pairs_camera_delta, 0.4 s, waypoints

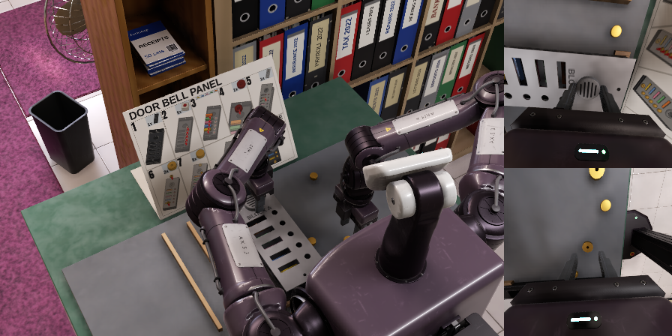R 239 144 1651, 0 64 77, 51 66 -55, 40. L 4 80 1700, 0 64 77, -50 -67 55, 45. Base. Camera 1441, 0 -64 -77

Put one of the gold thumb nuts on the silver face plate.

R: position x=+1 y=+9 z=+11 rotation rx=+0.3 ry=+0.0 rz=+0.1 | L: position x=+1 y=+3 z=+4 rotation rx=-0.3 ry=-0.4 rz=-0.3 grip=-10 | base forward=-1 left=+1 turn_left=+0.0
